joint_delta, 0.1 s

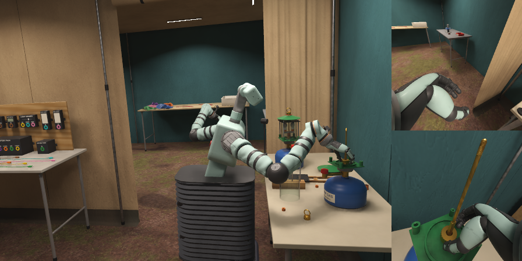R joints 61 62 -12 112 80 -122 134, 632 -313 206, 38 28 -88, 65 -76 4, 37, tips 10 12 105, 18 62 105, 3 62 105. L joints -51 19 105 105 134 -103 71, -3 621 228, 65 -20 -74, -7 -98 19, 30, tips 13 -18 104, 18 -61 105, 3 -60 105. Torso joints 103. Base. Camera 217 -1738 638, -19 97 -18, 98 18 -7

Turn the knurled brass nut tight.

R534475467486488484521496t503505500i500500500m500500500 L500500500500501500500501t500500500i500500500m500499500 B500500500
